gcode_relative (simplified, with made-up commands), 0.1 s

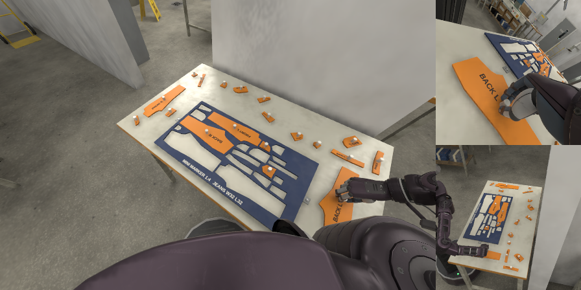R 178 -440 823, 0 0 -100, 44 90 0, 10, tips 13 27 104, 20 49 106, 6 50 105, -9 34 55, -18 33 50. Base. Camera 117 -13 1348, 53 -7 -85, -14 -99 0

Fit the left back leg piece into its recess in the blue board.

G91 G1 X0.0 Y0.0 Z0.0 A0.0 B0.0 C0.0 S1.4
M100 (thumb) 0.0 1.0 0.1
M100 (index) 0.1 -2.0 0.1
M100 (middle) 0.0 -1.8 0.1
